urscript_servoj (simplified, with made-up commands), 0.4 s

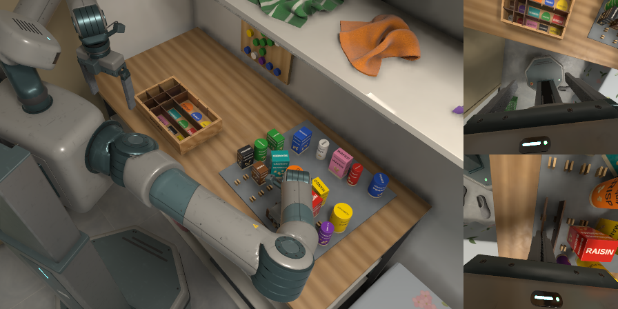R joints 68 108 -96 125 -101 64 -46, 271 -593 46, 0 0 -100, 90 -43 0, 3. L joints 110 12 -71 136 -60 91 -52, 284 10 339, 0 0 -100, 0 -100 0, 128. Torso joints 688. Base. Camera -333 -711 1177, 55 28 -79, 46 -89 0
right: servoj([1.1914, 1.8857, -1.6789, 2.1797, -1.7594, 1.1220, -0.7943])
right: rq_move(249)
left: servoj([1.9198, 0.2020, -1.2470, 2.3783, -1.0534, 1.5805, -0.9058])
left: rq_move(0)
set_torso([0.688])
set_base([0.000, 0.000, 0.0000])

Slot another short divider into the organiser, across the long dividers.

right: servoj([1.2064, 1.9194, -1.5872, 2.2154, -1.6970, 1.2109, -0.8165])
right: rq_move(255)
left: servoj([1.9201, 0.2022, -1.2465, 2.3793, -1.0531, 1.5801, -0.9051])
set_base([0.000, 0.000, 0.0001])
